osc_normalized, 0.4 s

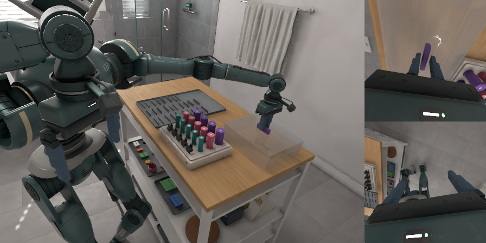R 349 -227 380, 0 0 -100, 0 -100 0, 110. L 583 496 110, -1 1 -100, -53 -85 0, 24. Base. Camera 635 -449 662, -37 76 -53, 89 46 5

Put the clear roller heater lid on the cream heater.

[0.000, 0.000, 0.000, 0.000, 0.000, 0.000, -1.00, 0.000, 0.000, 0.000, 0.010, -0.010, 0.001, 0.97, 0.000, 0.000, 0.000]
